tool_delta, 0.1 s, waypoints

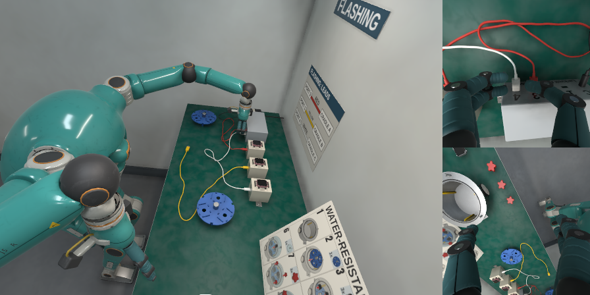R -155 492 207, -1 100 0, -89 0 46, 126, tips 0 -75 146, 12 74 147, -12 74 147. L 173 709 973, 0 100 8, 10 -8 99, 25, tips 0 22 130, 12 -20 131, -12 -20 131. Base. Camera 769, 7 65 75, 99 -10 0

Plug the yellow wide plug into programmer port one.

R500501500500500502500i500500500 L535485478501500500515t500508501i500492500m500493500 B500500500
